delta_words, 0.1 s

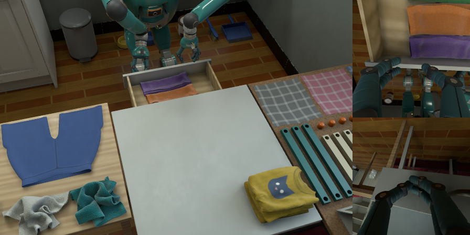R -163 1285 1281, -1 64 -76, 96 22 17, 0, tips 0 -5 145, 12 4 147, -12 4 145. L 88 1174 1288, 0 100 0, -96 0 -28, 43, tips 0 31 145, 12 -29 147, -12 -29 146. Base. Camera 1993, 2 79 61, 100 -2 0

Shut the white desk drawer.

R right 5 near 18 tipaway 0t500502499i500498499m500500500 L right 0 open 1t500500499i500500499m500501500 B500500500
